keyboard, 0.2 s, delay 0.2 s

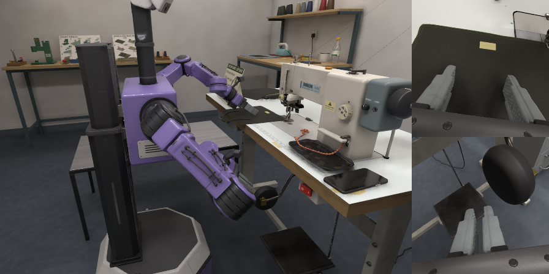R 159 569 863, 75 64 -18, -23 0 -97, 13. L 213 347 1186, 77 60 19, 24 0 -97, 70. Base. Camera 1127, -1 38 93, 100 1 0

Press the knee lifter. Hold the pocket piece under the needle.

R> f7
